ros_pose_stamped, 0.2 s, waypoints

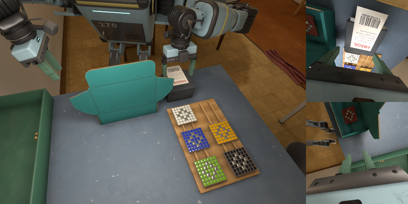R 583 -72 1031, -4 20 -98, 95 30 2, 35. L 441 318 924, 20 8 -98, -36 93 0, 100. Base. Camera 938 259 1404, -59 -5 -81, -10 99 2
right_pose: {position: {x: 0.5826, y: -0.0715, z: 1.0306}, orientation: {x: -0.589, y: -0.802, z: -0.070, w: 0.076}}
right_gripper: {position: 0.0352}
left_pose: {position: {x: 0.4408, y: 0.3179, z: 0.9237}, orientation: {x: -0.183, y: 0.977, z: 0.020, w: 0.106}}
left_gripper: {position: 0.1003}
base: {forward: 0.0000, left: 0.0000, turn_left: 0.000}

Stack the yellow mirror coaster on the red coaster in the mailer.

right_pose: {position: {x: 0.5827, y: -0.0717, z: 1.0306}, orientation: {x: -0.589, y: -0.802, z: -0.070, w: 0.075}}
left_pose: {position: {x: 0.4504, y: 0.3699, z: 0.9177}, orientation: {x: -0.184, y: 0.977, z: 0.023, w: 0.105}}
base: {forward: -0.0001, left: -0.0003, turn_left: 0.000}
